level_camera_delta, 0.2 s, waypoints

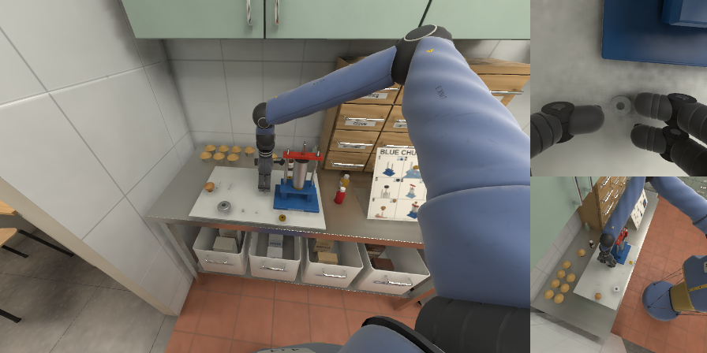R 2 598 640, 0 100 0, -10 0 -100, 23, tips 0 -24 159, 15 22 160, -15 22 160. Base. Head -14 40. Camera 631, 0 65 76, 100 0 0

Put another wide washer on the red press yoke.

R500516499500500500495t500504498i500497499m500497499 B500500500
